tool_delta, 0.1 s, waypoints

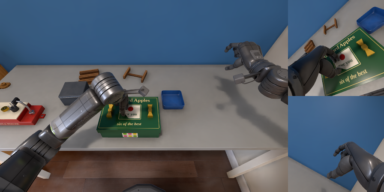R 358 311 505, -8 62 78, -6 -79 62, 46, tips 15 -7 124, 21 68 125, 5 41 64, -10 38 59, -22 37 54. L -88 474 340, 0 99 -14, 2 -14 -99, 22, tips 15 -26 124, 24 -62 125, 7 -63 124, -10 -41 65, -21 -39 58. Base. Head 0 46. Camera 572, 0 75 66, 100 0 0

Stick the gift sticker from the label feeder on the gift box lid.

R500500500500500500501t500500500i500499500m500500500r500500500l500500500 L500499502500500500487t501490498i499502499m500503499r500499497l500500498 B500499500 E495501
